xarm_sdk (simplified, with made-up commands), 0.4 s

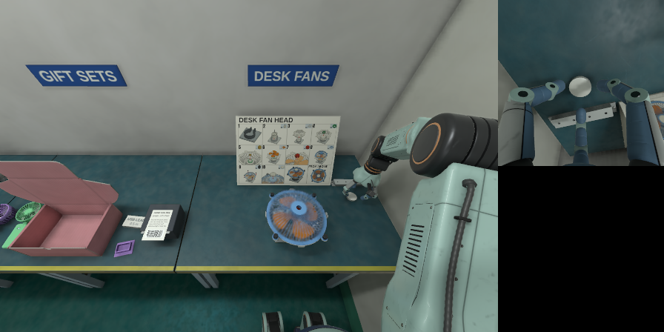R 499 -246 51, 0 0 -100, 74 68 0, 56, tips 0 -36 146, 31 18 147, -31 18 147. Base. Camera 53 210 708, 67 0 -74, 0 -100 0
arm.set_servo_cartesian([498.7, -245.7, 50.6, -179.9, -0.2, 132.7])
arm.set_gripper_position(333)
arm.move_thumb(0.0, -36.0, 146.2)
arm.move_index(31.0, 18.0, 146.7)
arm.move_middle(-30.9, 17.9, 146.6)
base.move(0.0, 0.0, 0.0)

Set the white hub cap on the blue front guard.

arm.set_servo_cartesian([499.0, -246.6, 43.0, -180.0, 0.0, 132.4])
arm.set_gripper_position(338)
arm.move_thumb(0.0, -36.3, 146.3)
arm.move_index(31.5, 18.5, 146.8)
arm.move_middle(-31.4, 18.3, 146.7)
base.move(0.0, -0.1, 0.0)
